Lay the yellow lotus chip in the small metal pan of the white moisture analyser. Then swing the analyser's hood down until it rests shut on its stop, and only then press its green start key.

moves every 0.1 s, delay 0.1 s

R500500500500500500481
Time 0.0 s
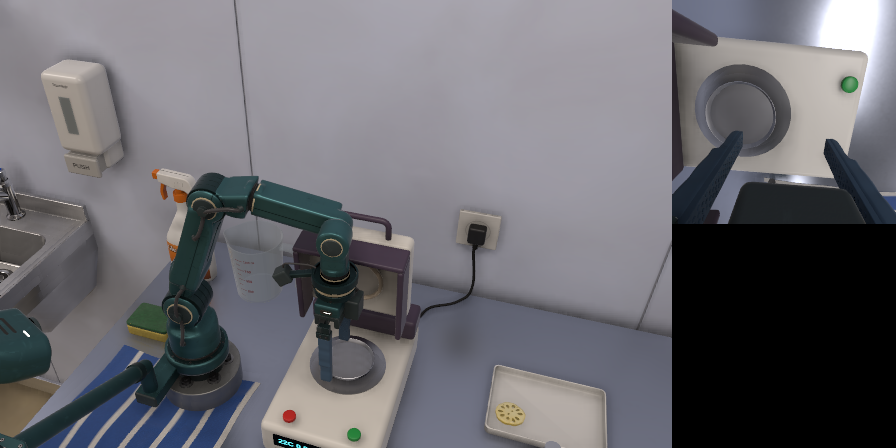C536 R504694422500600500468500405080

R501503495499500498500
R503508488498500495500
R506511478496501490500
R509512470493501486500
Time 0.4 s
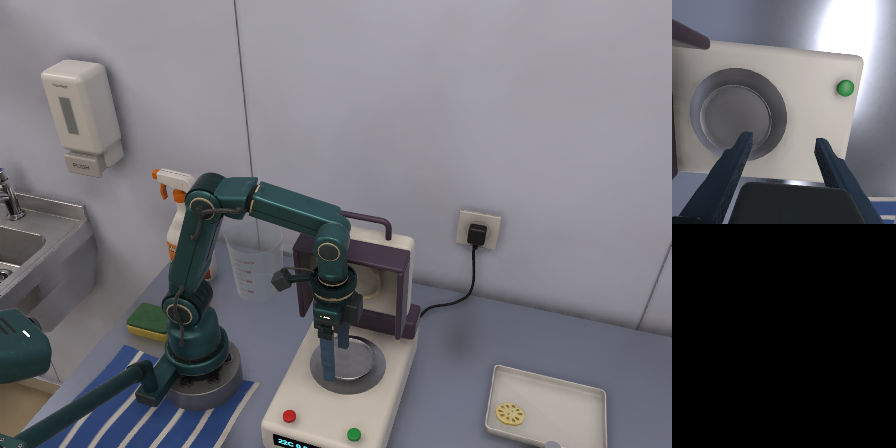C536 R505696419505600498468500405061

R512511464489501483500
R513508461486501481500
R514505461485501481500
R515503461484501482500
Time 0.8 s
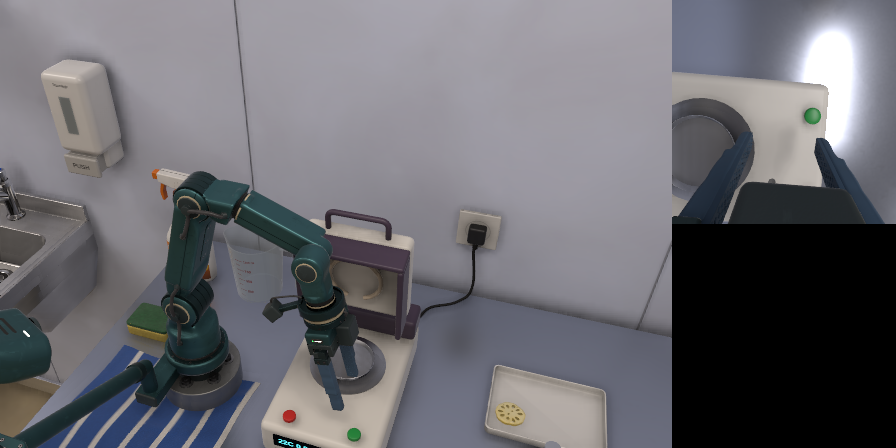C536 R509700408523596486466495406061

R518503465484499483500
R522504470484497484500
R530505480487494485500
R537507491491491487500
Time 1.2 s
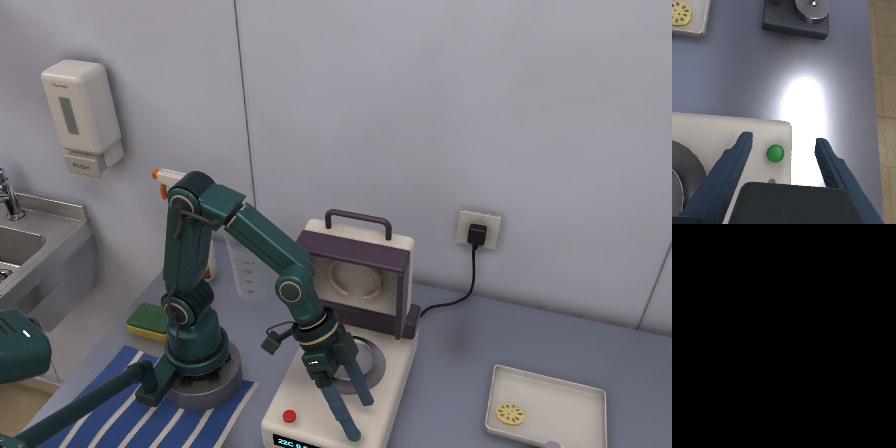C536 R515701396542586470465484408061

R543509502496489489500
R545510510500488490500
R543509511501489492500
R535507510502491494500
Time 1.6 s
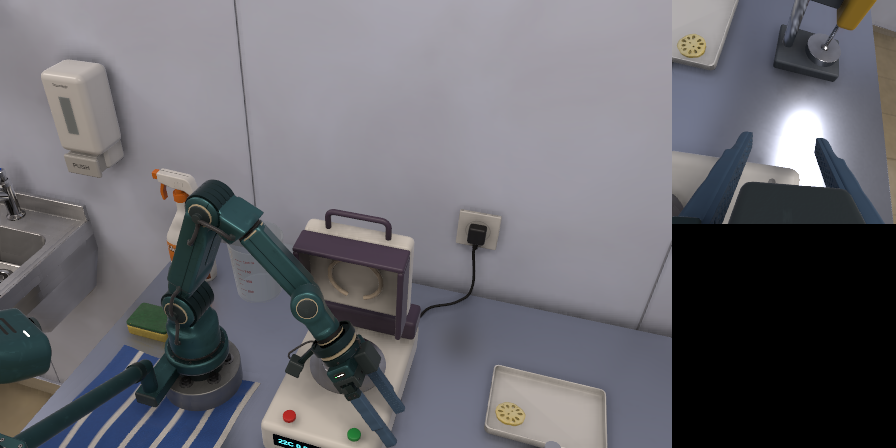C536 R529704396556578472475484405061

R528505508502493495500
R524504508503494496500
R522503507503494497500
R521503507503494498500
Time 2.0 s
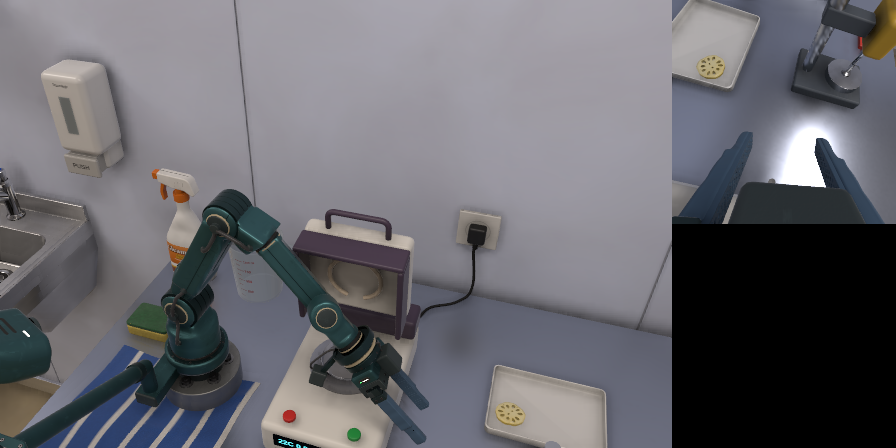C536 R539706399563575478481487403061

R529504507503493497500
R541506509504490495500
R550508510504488494500
R552509510504487494500
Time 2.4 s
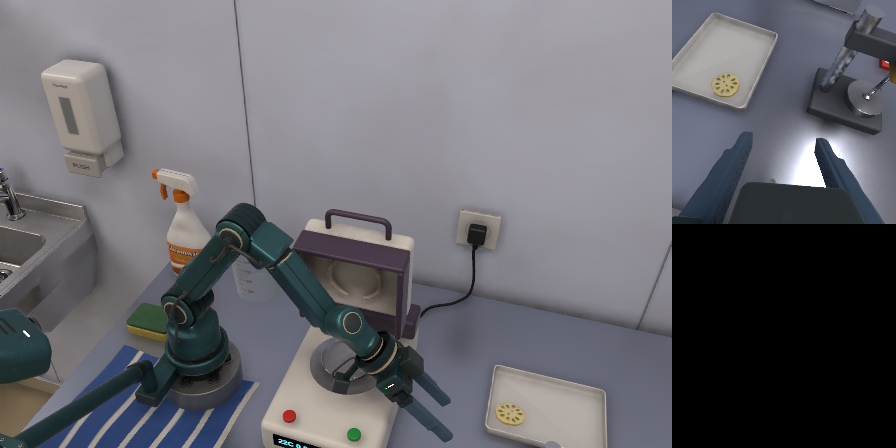C536 R550708402567573487490491401061

R550509510504488495500
R545509510504489496500
R540508512503489497500
R534508515503490499500
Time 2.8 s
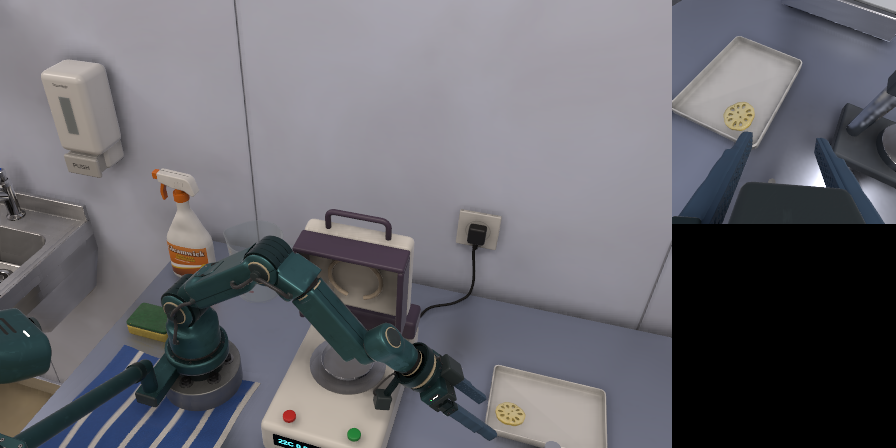C536 R567711406572570500504496400061

R527507517502492501500
R521508520502493503500
R515508520501495504500
R511510519501497505500
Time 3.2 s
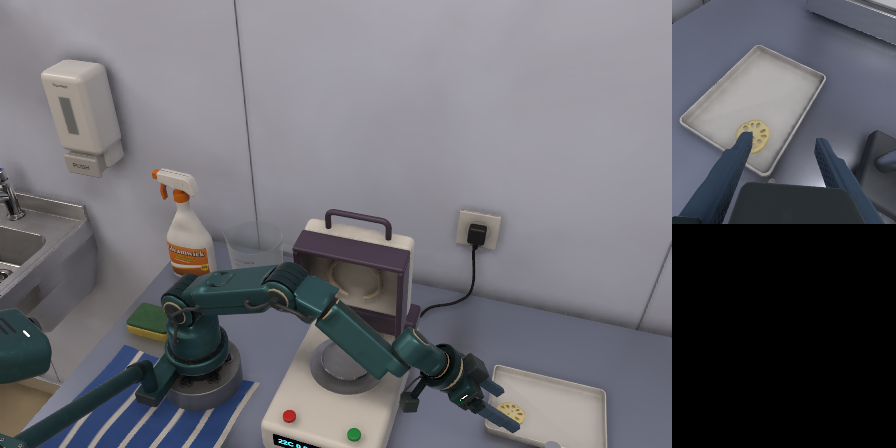C536 R576714412570571509514499401061

R508511517500499504500
R507514514500500503500
R505512511
hold
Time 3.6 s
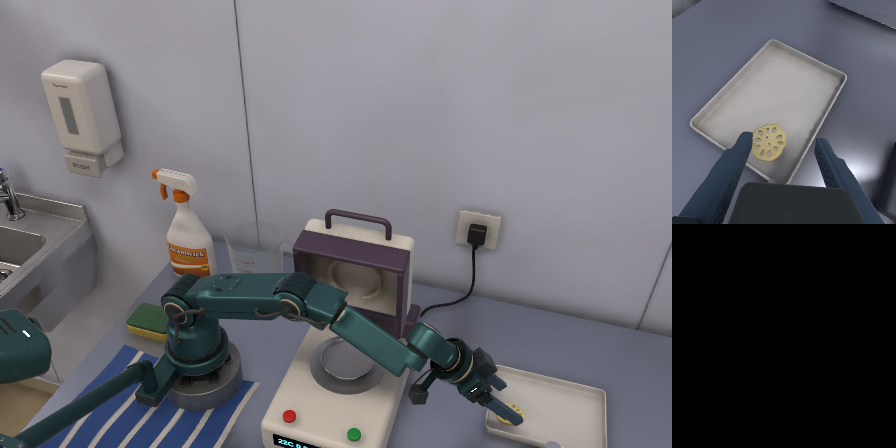C536 R579719418566574510515500401061

hold
hold
hold
R503506502500503501500
R506512505500507503500
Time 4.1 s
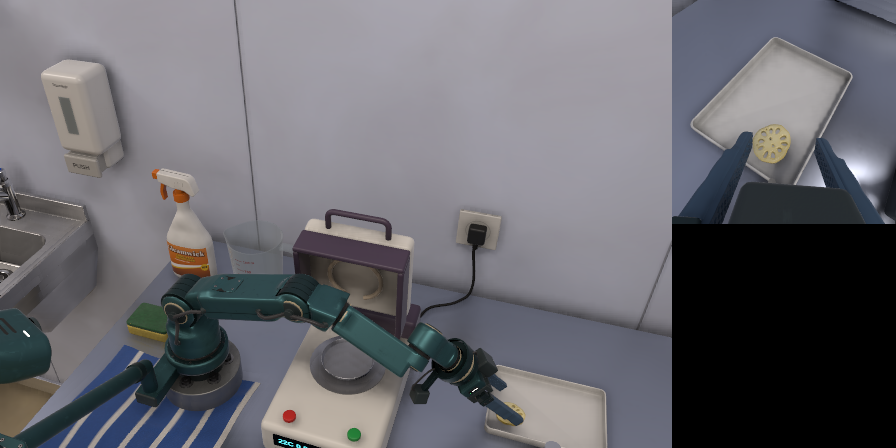C536 R579720418566574510515500401061

R508517507500509504500
R508519507500510504500
R507519506500508503500
R505518504
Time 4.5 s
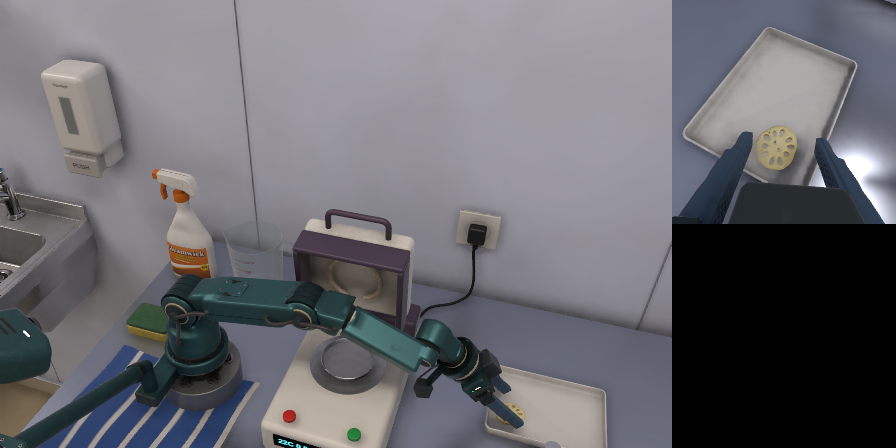C536 R581725421564577503505500400061

R504515503500503501500
R502512501
hold
R500503500
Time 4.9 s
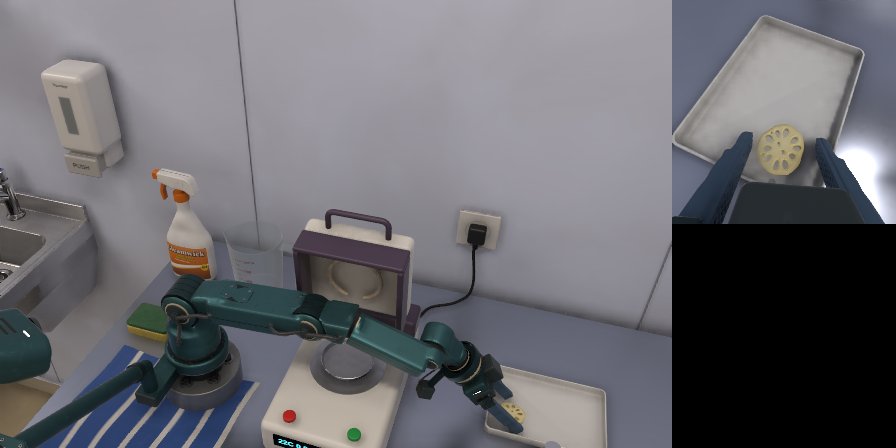C536 R583730422563578501501500400061

hold
R500501500
hold
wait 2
R500500500500500500497
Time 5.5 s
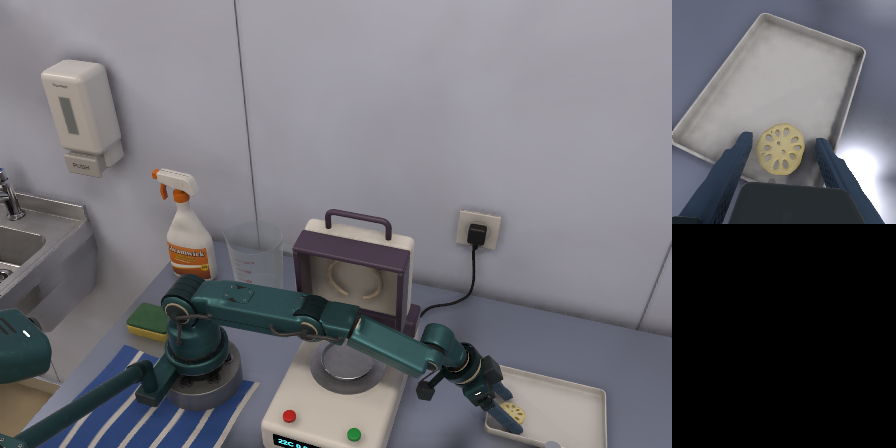C536 R583731422563578501501500400061

R500500500500500500496
hold
R500500500500500500497
hold
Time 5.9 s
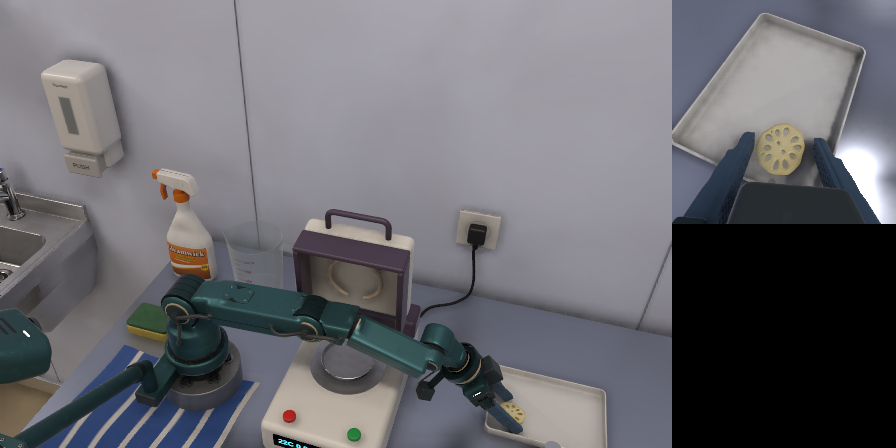C536 R583731422563578501501500400057

R500500500500500500497
hold
R500500500500500500497
hold
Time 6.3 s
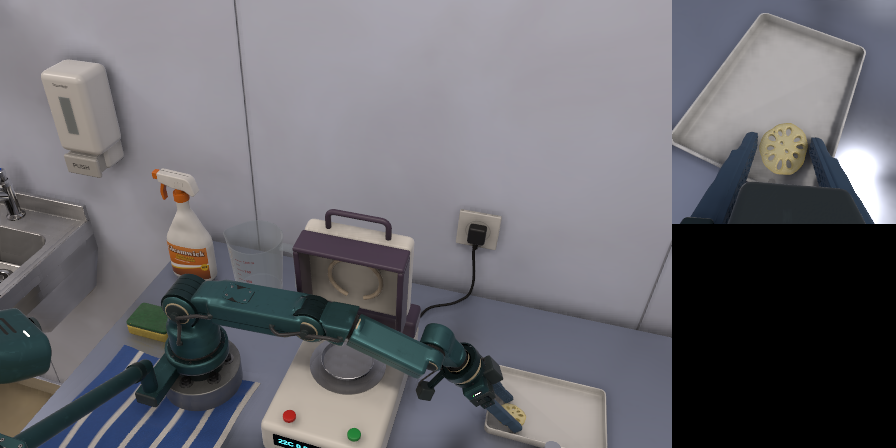C536 R583731422563578501501500400051

R500500500500500500497
hold
R500500500500500500497
hold
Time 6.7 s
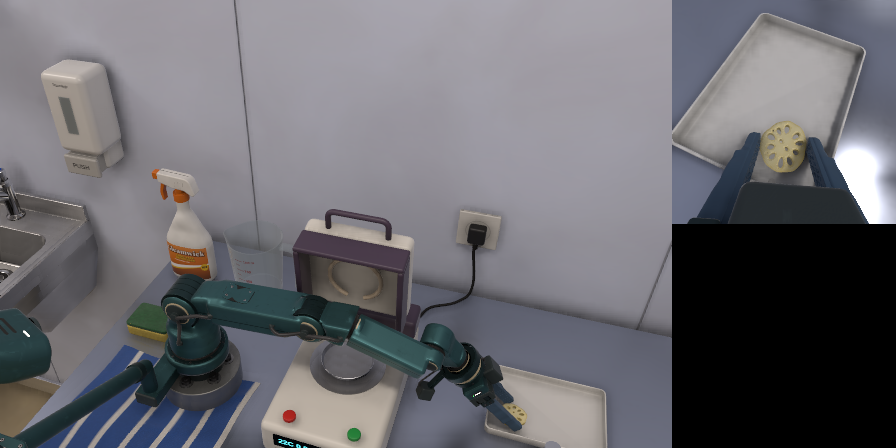C536 R583731422563578501501500400045

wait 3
R500491499500499500500
R499482496
R494476490500496501500
R487477485499493503500
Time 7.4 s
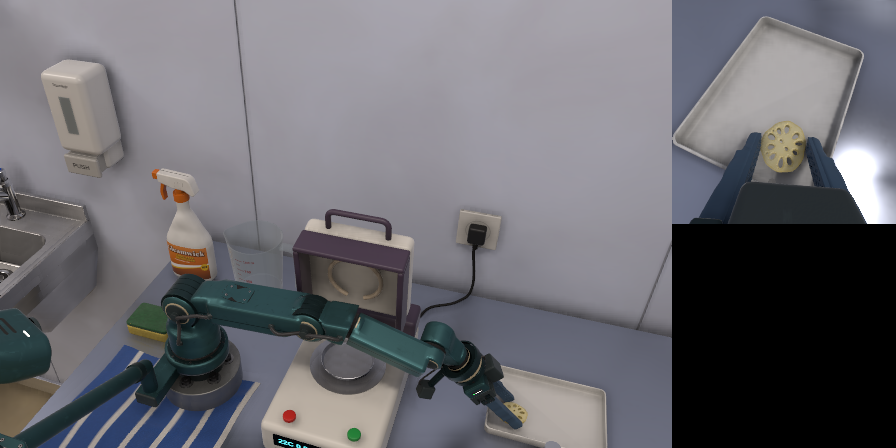C536 R583728421563578501502500400044

R477482482499491504500
R470486480499490504500
R463490481500489504500
R459492483500489504500
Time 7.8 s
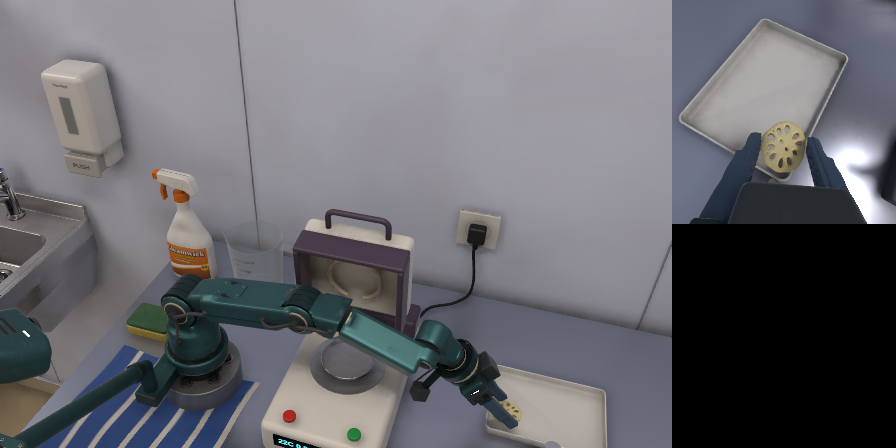C536 R576722416560580506511500401044

R454490486499489504500
R447486490499487504500
R442480496499485503500
R440473503500482501500
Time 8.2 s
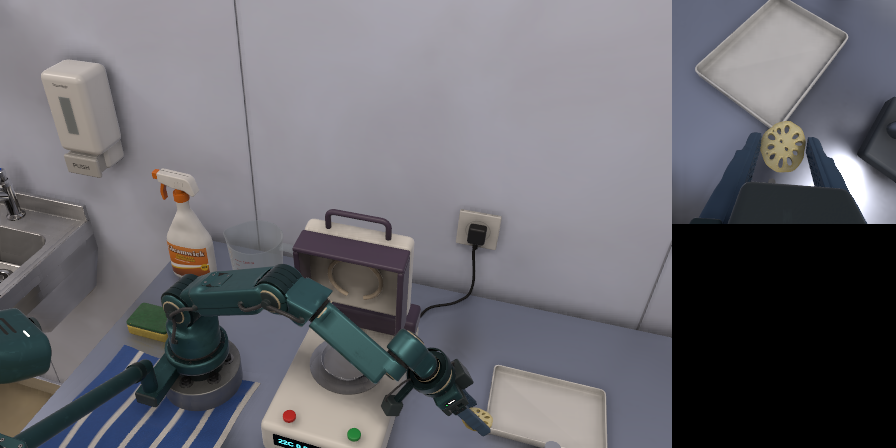C536 R561718410555583514524500403044

R441469510501480499500
R443467518503479498500
R444469524503480497500
R445472530503481496500
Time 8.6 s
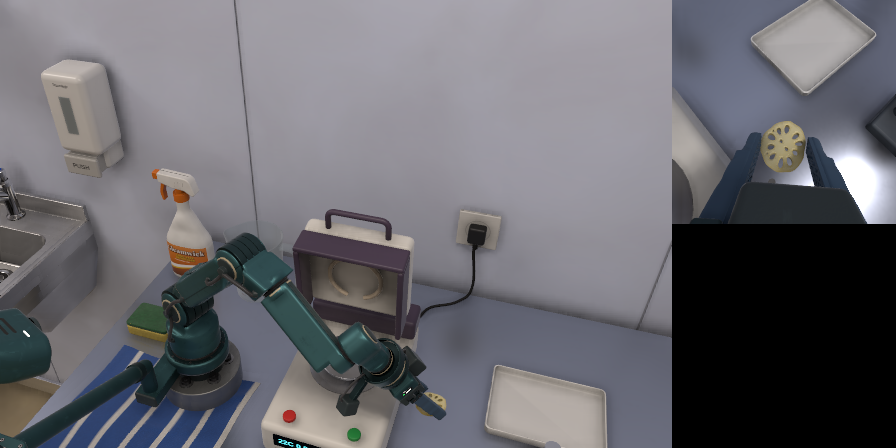C536 R541708412551582526545500411044

R445477534503482496500
R446482536502483497500
R449489536502484498500
R456497535501486499500
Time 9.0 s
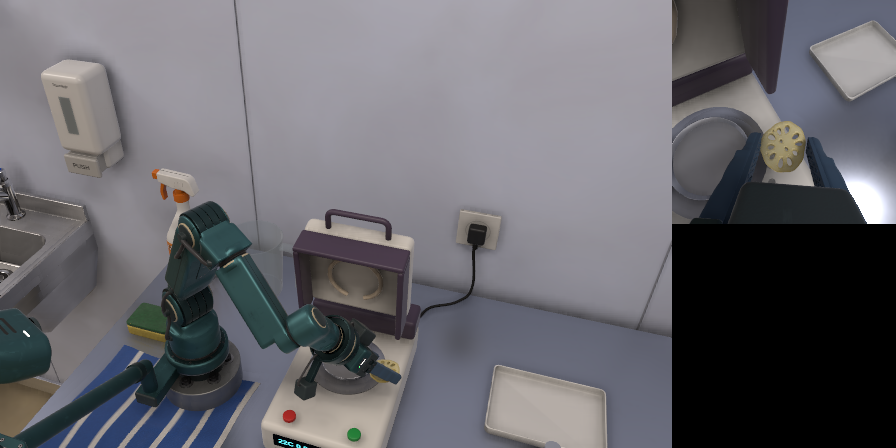C536 R522699423549578538562499422044

R466505530501489501500
R478511523501492501500
R488513515
R495510508500498501500
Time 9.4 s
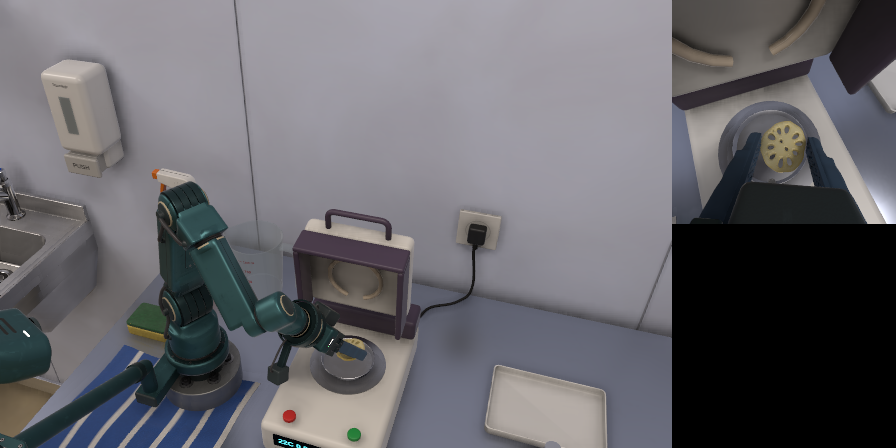C536 R510699433544577545572499430044

hold
hold
hold
R502506502
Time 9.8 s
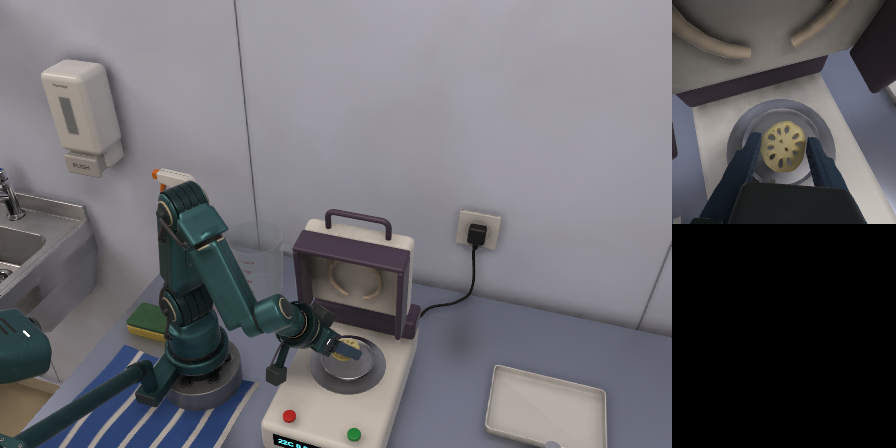C536 R509702435543578546573500432044

R504512505
R504516505
R503516504
R502513502
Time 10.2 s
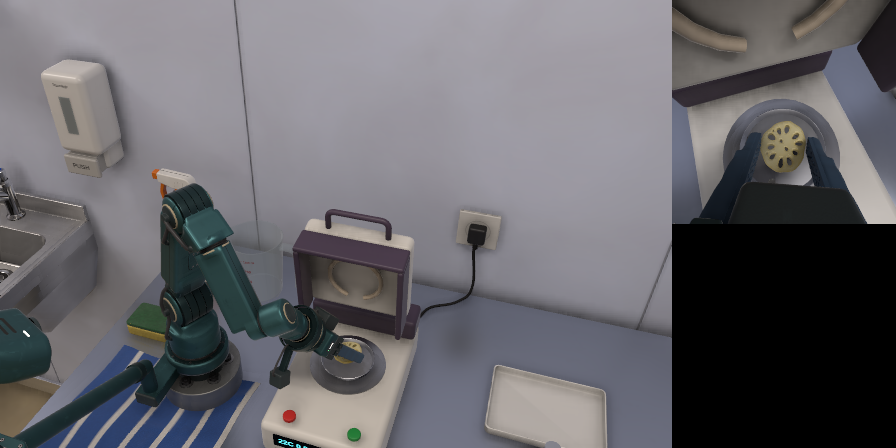C536 R510706436543578546573500432044

R501509501
R500505500
hold
hold
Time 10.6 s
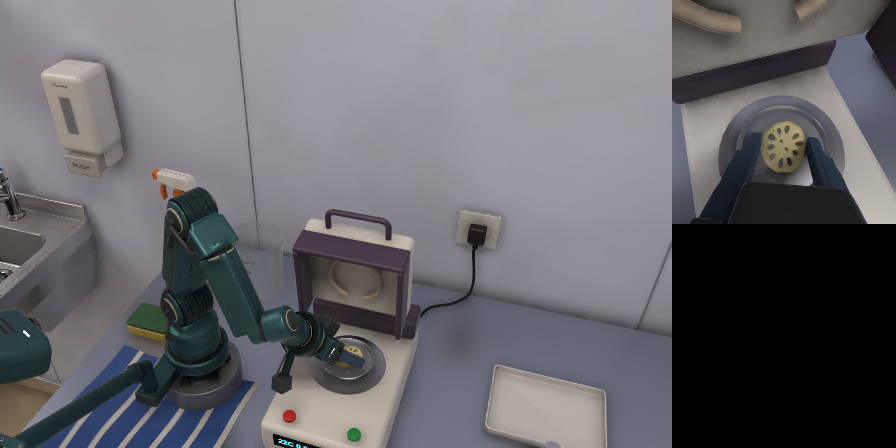C536 R510709437543578546573500432044

hold
R500500500500500500509
hold
hold
hold
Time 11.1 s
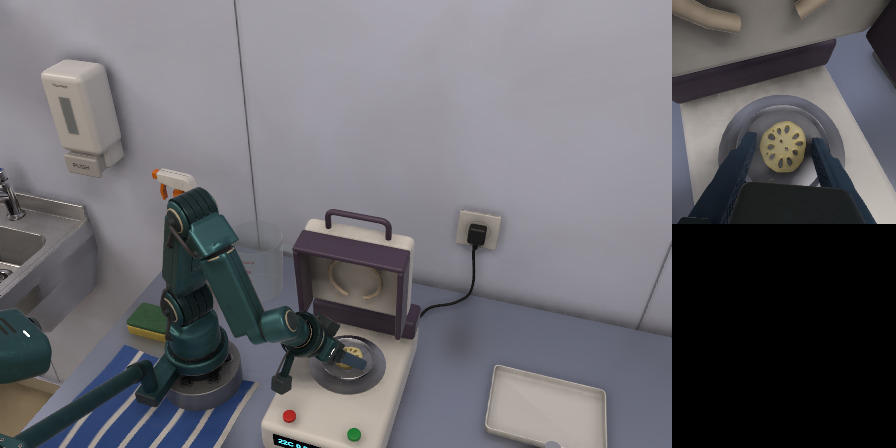C536 R510709437543578546573500432053

R500499500
R499493498
R500485495500501499500
R503477489500505497500
R508472483500509495500
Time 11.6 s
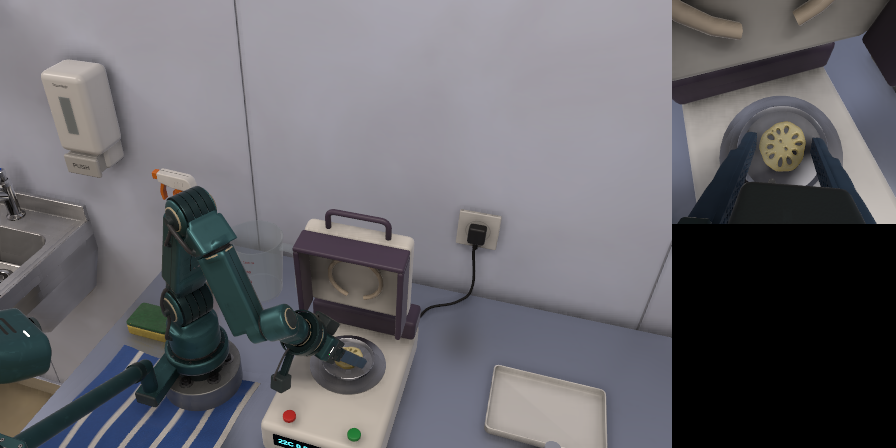C536 R510707436543578546573500432053

R511471478500514495500
R513472475500518495500
R513475474500520495500
R514477474500521495500
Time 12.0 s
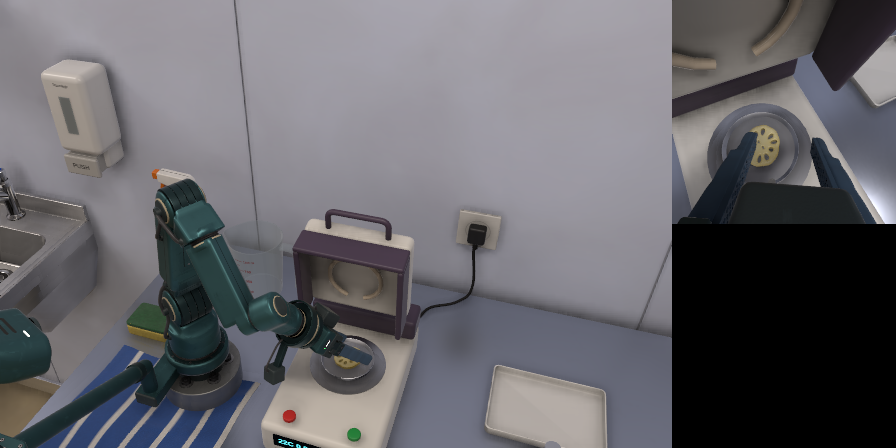C536 R513697429553575539562496422053

R514477475500522494500
R515476476499522493500
R515474478499522492500
R517472481498522492500
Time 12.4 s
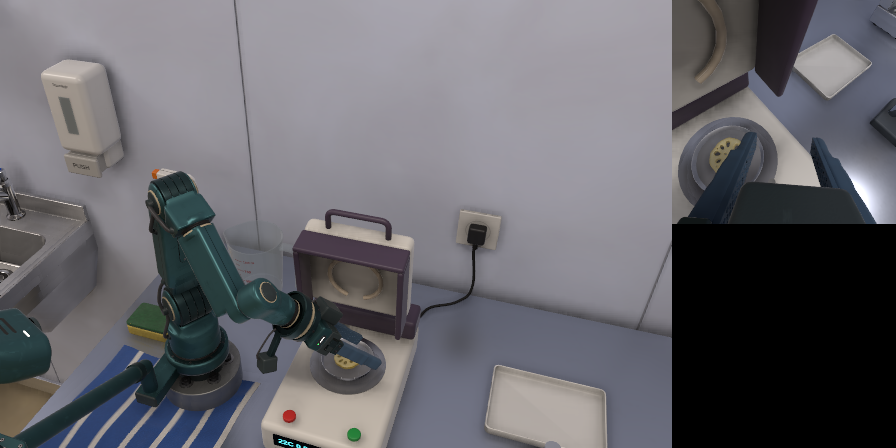C536 R519688420568571521537492407053

R518468484498521490500
R519465487497521488500
R518460489497520486500
R517456492496519485500
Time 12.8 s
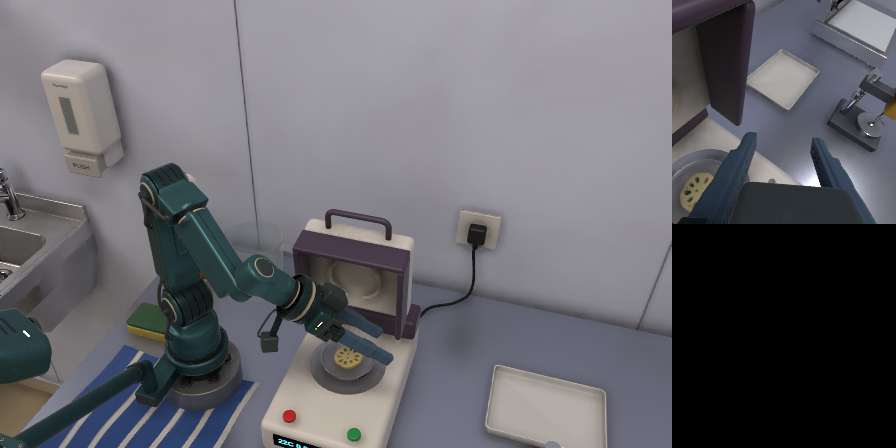C536 R524679415577564503515487402053

R515451494496517483500
R512447496496517482500
R508443498497516482500
R503440499497516482500
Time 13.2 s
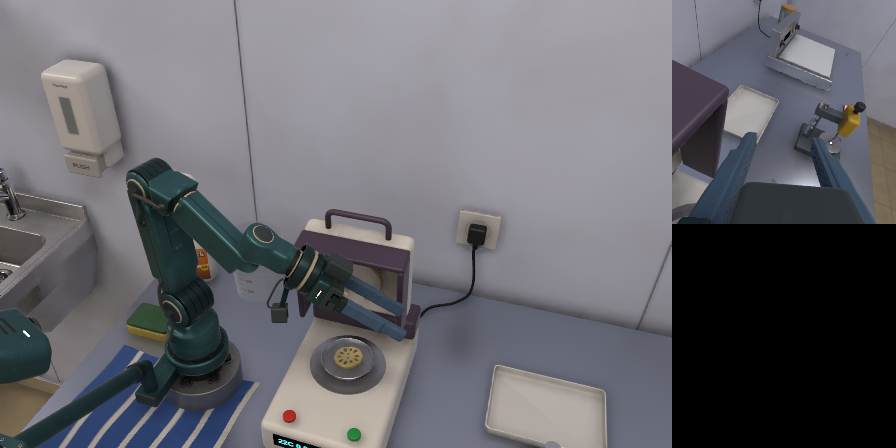C536 R529663412586548483490482402053

R498440499498515482500
R494443500499514484500
R489445500501513486500
R482449502505513490500
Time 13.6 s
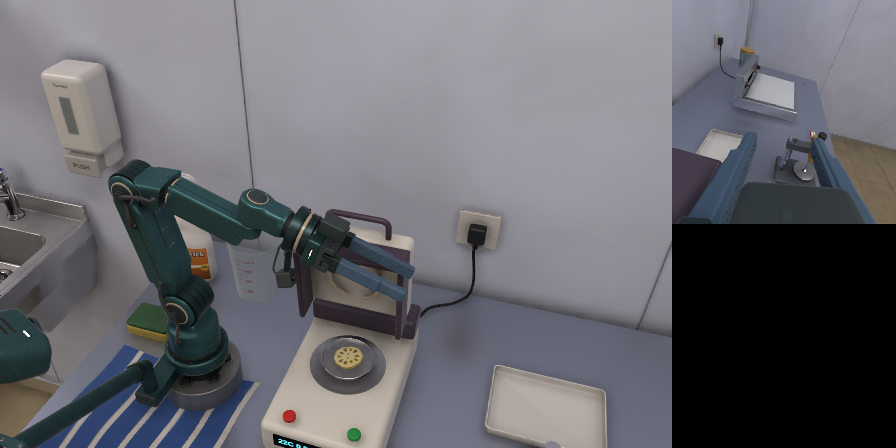C536 R529641412589526464467484407053

R475458506510513495500
R473475514514509502500
R474492522517504509500
R478505530518498514500
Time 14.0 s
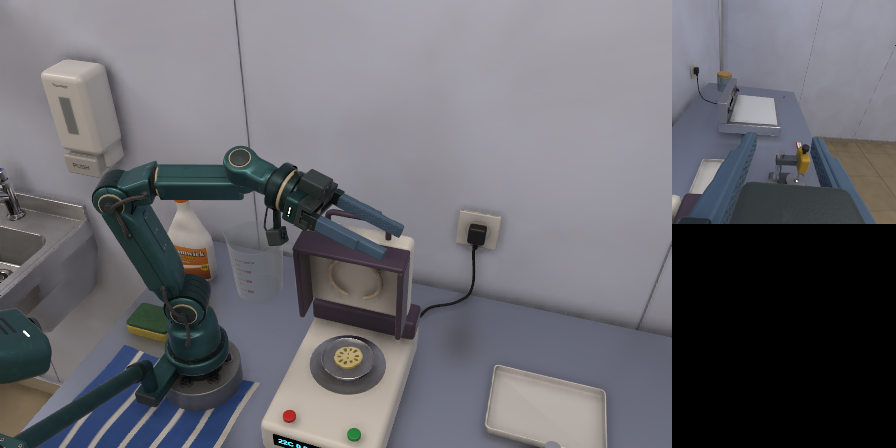C536 R523628414586525455455495411053

R481512536517494517500
R484514540515491518500
R484513543514489518500
R483510545514489518500
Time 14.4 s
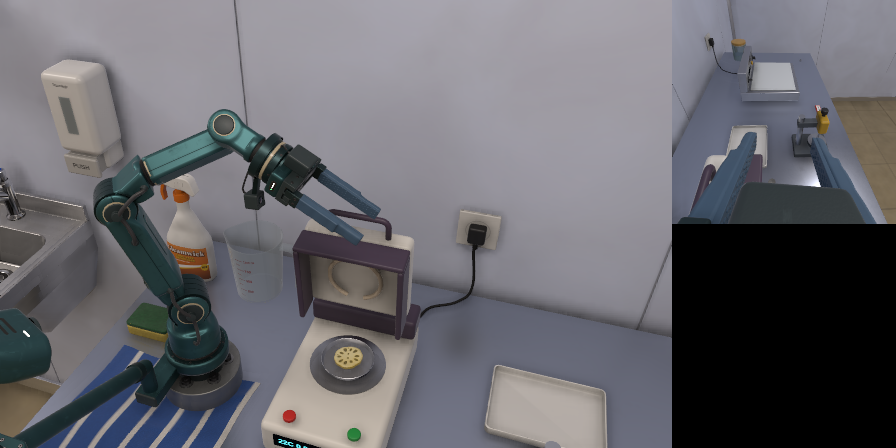C536 R516630425581547466459505409053

R483508545514491517500
R484507542513493516500
R488508536511496514500
R495510526509498511500
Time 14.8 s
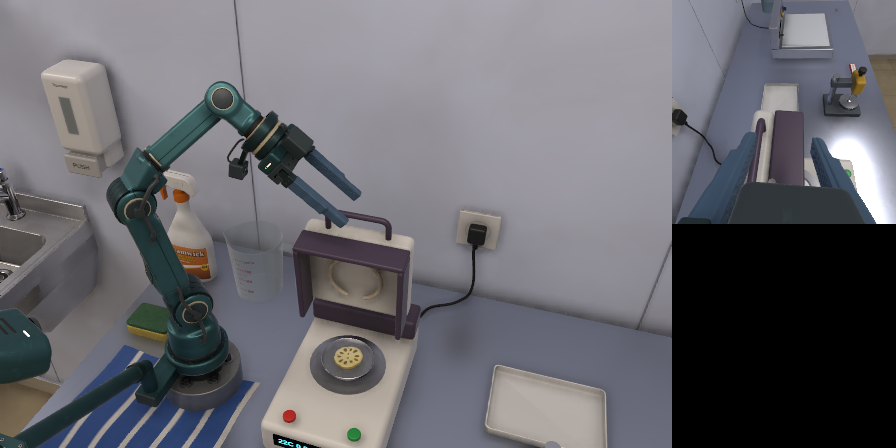C536 R510633440573567484468513406053

R501511516506499507500
R503509508
hold
hold
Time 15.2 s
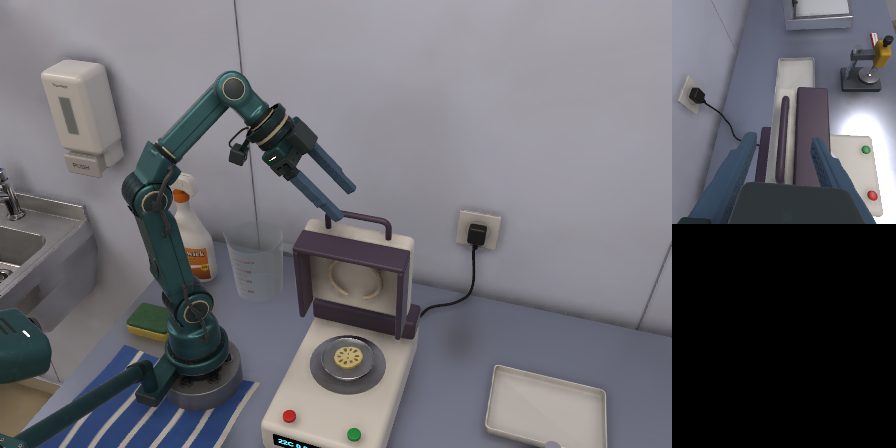C536 R509636448566575492468517407053

hold
R505506499500500500474
R510512498
R514516497
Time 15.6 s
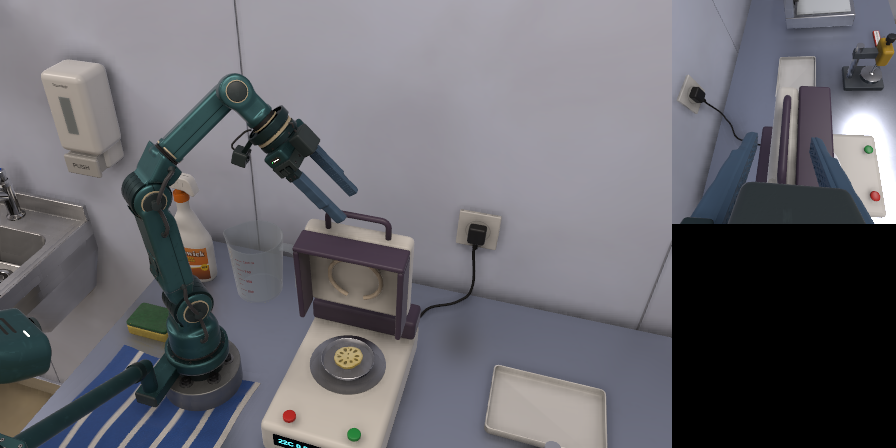C536 R510637448566575492468517407035

R514516497
R512514498
R509511499
R506507499
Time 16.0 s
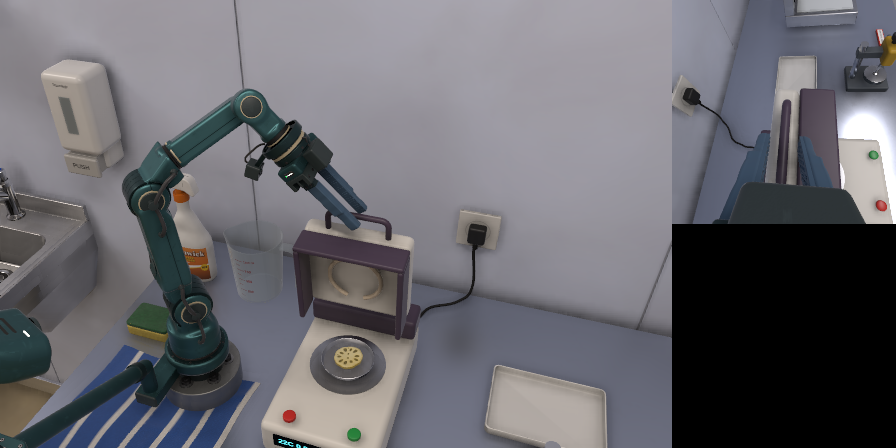C536 R514643447565575492468517407027

hold
R501501500
hold
hold
R500500500500500500482
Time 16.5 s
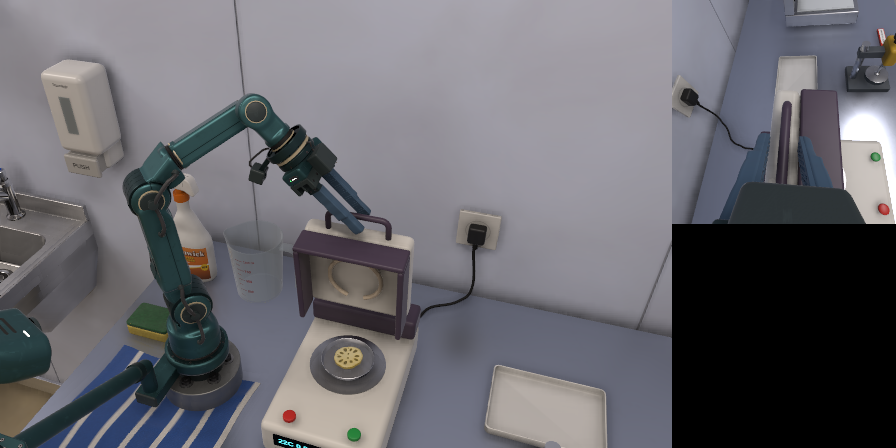C536 R516644447565575492468517407027

hold
hold
R500500500500500500497
hold
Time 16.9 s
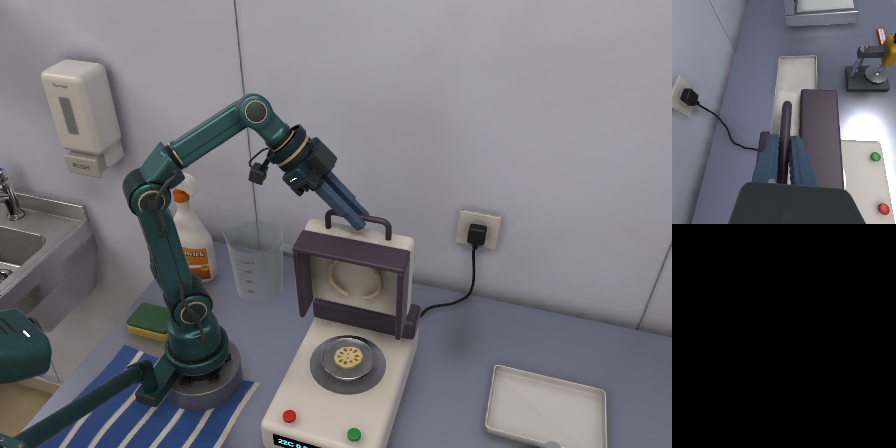C536 R516644447565575492468517407010

hold
R498501496501500500507
R496503488501500501500
R492508476502500501500
R487514464503500502500
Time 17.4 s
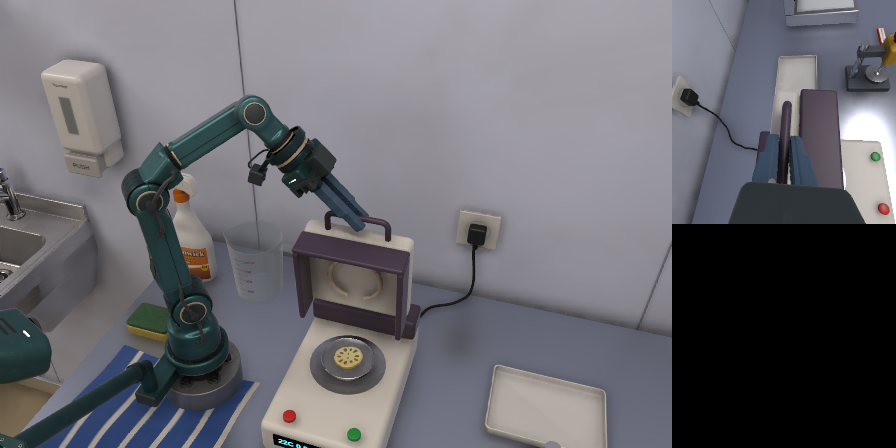C536 R515644445565575493469518407010

R485520457503500502500
R484526455503500502500
R484531455504500502500
R484538455504500503500
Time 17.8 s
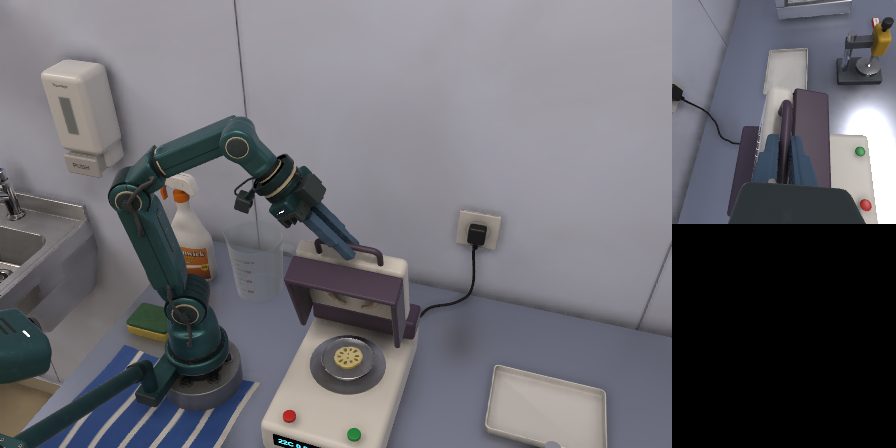C536 R511650432565576497469522407010

R485545456504500503500
R486552460504500503500
R488557464505500503500
R490560470505500503500
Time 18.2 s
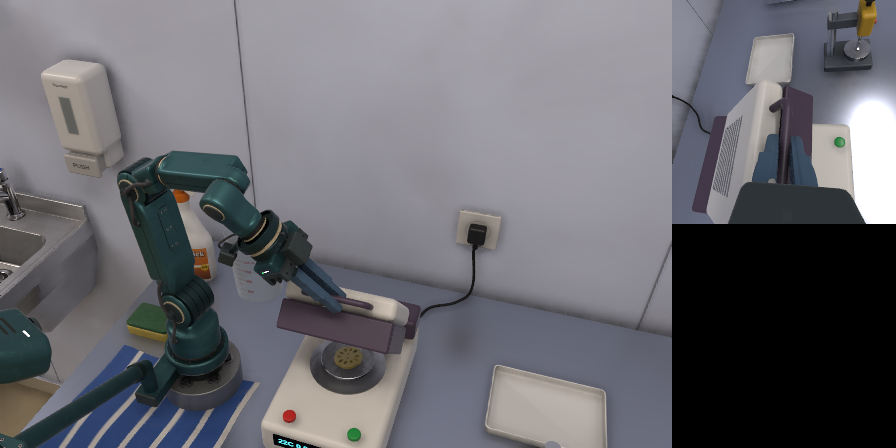C536 R506664418563577501470527408010

R492560477505500503500
R494556484504500503500
R496549490503500503500
R497539495502500503500
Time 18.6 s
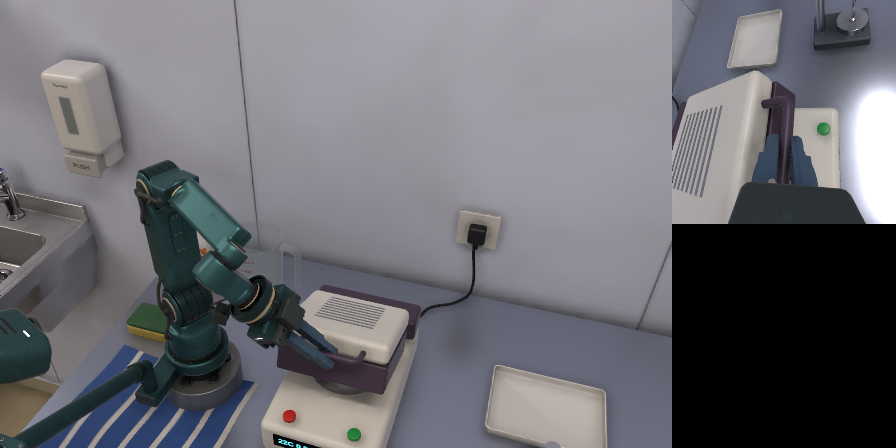C536 R503686409562578508470532410010

R498530497502500503500
R499522499
R499517499
R499512500501500502500
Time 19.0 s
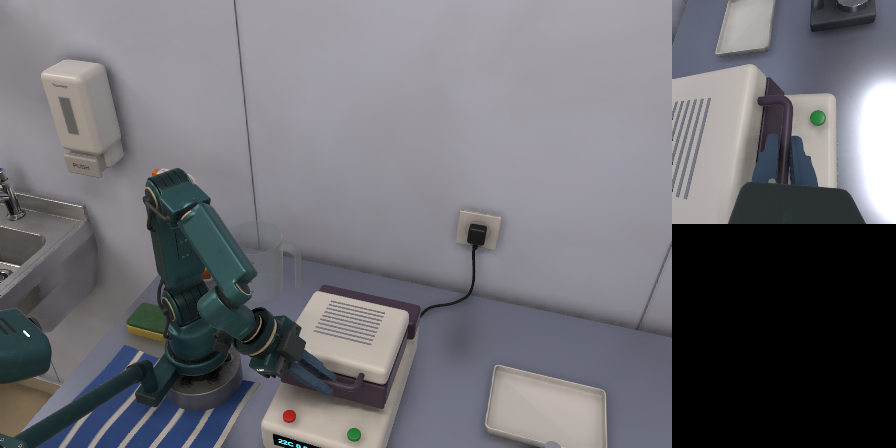C536 R502696408561579510470534411010

R499509500
R499506500
R499505500
R499504500
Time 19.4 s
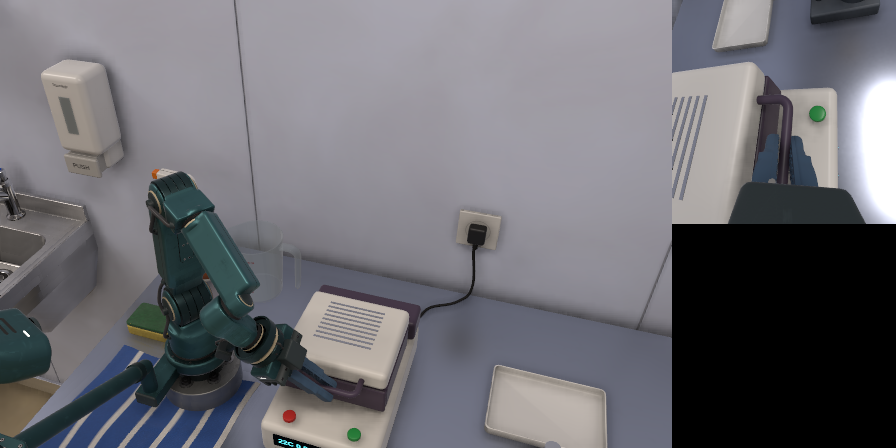C536 R502699408560579510470534411010

R499504500
R499504500
R499504500
R499504500
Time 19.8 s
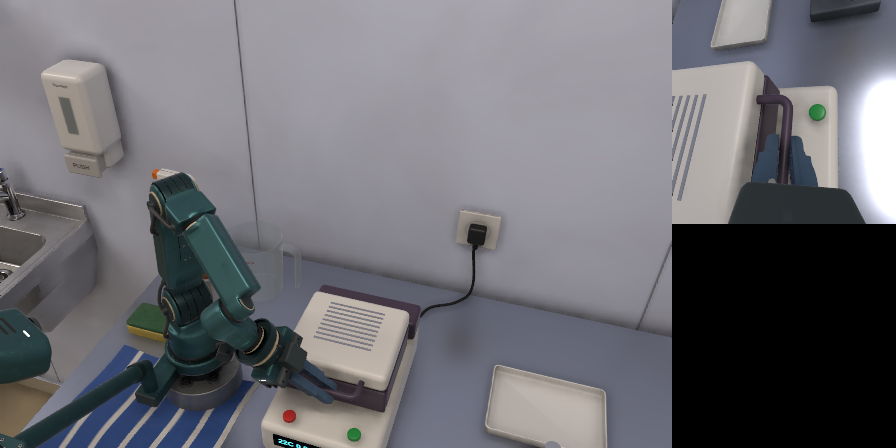C536 R502700408560579510470534411010

R499504500
hold
hold
hold
R500500500500500500500
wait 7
R500500500500500500512
hold
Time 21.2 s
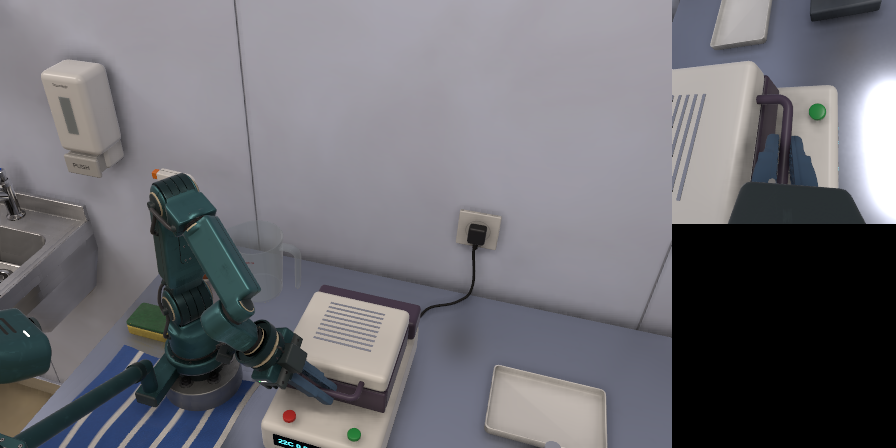C536 R502700408560579510471534411010

hold
hold
R499499500
R495495499501501501500
R491489497
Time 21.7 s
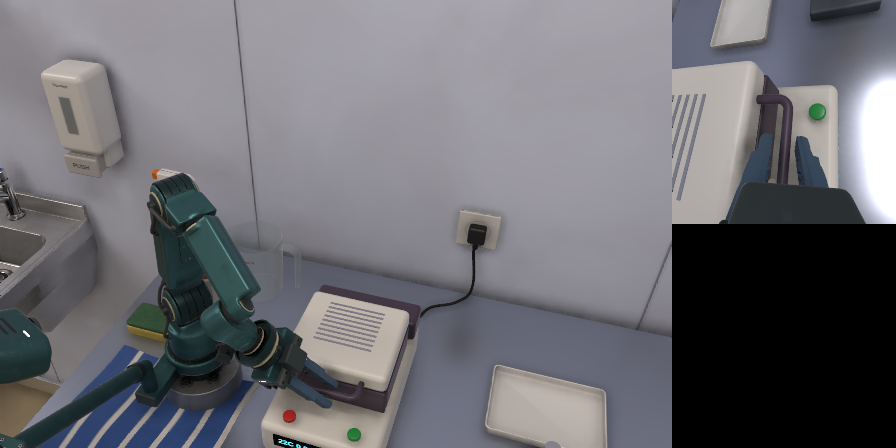C536 R502700408560579510471534411022

R490478494502501500500
R492469492504502500500
R499464489507503500500
R506464487509505501500
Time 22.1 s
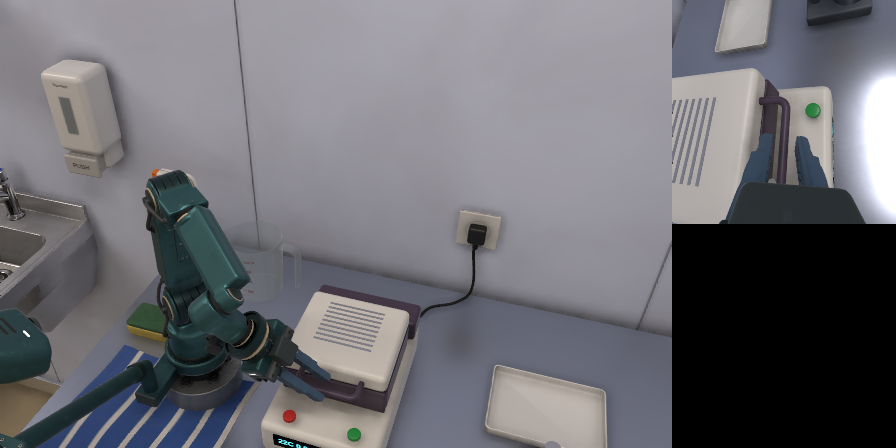C536 R499692406560579512469537412022

R511472485511507502500
R513483485512508502500
R514497484513509502500
R516509483514511501500
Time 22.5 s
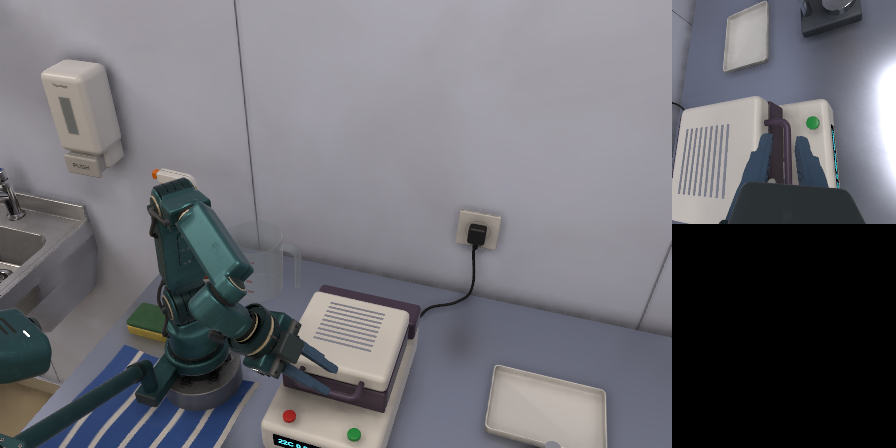C536 R503684401559579517461547421022

R516519485514511500500
R517527489513510500500
R515532495510507499500
R513535500507505499500
